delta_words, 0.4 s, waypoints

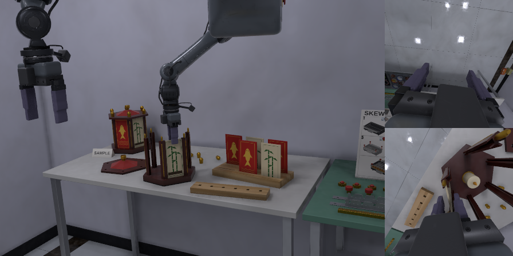R -105 437 1671, 0 100 0, -35 0 94, 26. L -348 166 920, 0 100 0, -84 0 54, 94. Base. Camera 628, -1 23 97, 100 5 0

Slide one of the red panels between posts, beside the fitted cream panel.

R right 30 up 49 away 15 ccw 16 L right 0
